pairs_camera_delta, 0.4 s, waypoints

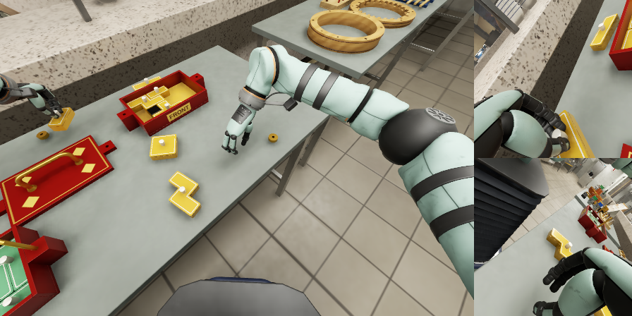R 5 -32 506, 1 56 83, -74 57 -37, 22, tips 13 22 104, 20 57 105, 5 57 105. L -520 -130 542, 1 56 83, 26 80 -54, 7, tips 13 -29 105, 20 -48 105, 5 -49 105. Base. Camera 471, -1 -56 -83

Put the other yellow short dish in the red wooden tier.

R: position x=+0 y=+0 z=+1 grip=+1 thumb thumb_x=+0 thumb_y=+0 thumb_z=+0 index index_x=+0 index_y=+0 index_z=+0 middle middle_x=+0 middle_y=+0 middle_z=+0 | L: position x=+7 y=-5 z=-22 rotation rx=+0.2 ry=-5.0 rz=-7.7 grip=-7 thumb thumb_x=+1 thumb_y=-8 thumb_z=-2 index index_x=+0 index_y=+2 index_z=+0 middle middle_x=+0 middle_y=+4 middle_z=-1 | base forward=+0 left=+0 turn_left=-0.1
